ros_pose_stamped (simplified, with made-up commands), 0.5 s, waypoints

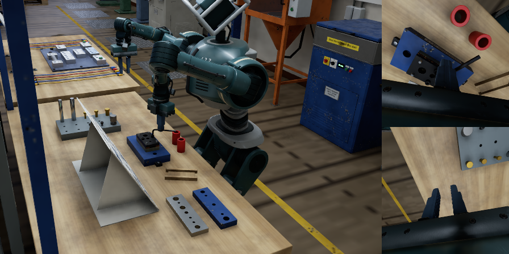R 288 -402 242, 0 0 -100, 100 0 0, 22. L 251 -50 100, 0 0 -100, -38 92 0, 0. Base. Camera 800 1300 809, -41 -80 -43, -90 44 4
right_pose: {position: {x: 0.2883, y: -0.4016, z: 0.2415}, orientation: {x: -0.706, y: -0.708, z: 0.001, w: 0.002}}
right_gripper: {position: 0.0219}
left_pose: {position: {x: 0.2506, y: -0.0500, z: 0.0996}, orientation: {x: 0.196, y: -0.981, z: 0.001, w: 0.001}}
left_gripper: {position: 0.0000}
base: {forward: 0.0000, left: 0.0000, turn_left: 0.000}

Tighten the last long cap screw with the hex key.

right_pose: {position: {x: 0.2885, y: -0.4013, z: 0.2419}, orientation: {x: -0.706, y: -0.708, z: 0.001, w: 0.001}}
left_pose: {position: {x: 0.3238, y: -0.0411, z: 0.0996}, orientation: {x: 0.197, y: -0.980, z: -0.003, w: 0.003}}
left_gripper: {position: 0.0005}
base: {forward: -0.0001, left: 0.0004, turn_left: 0.000}
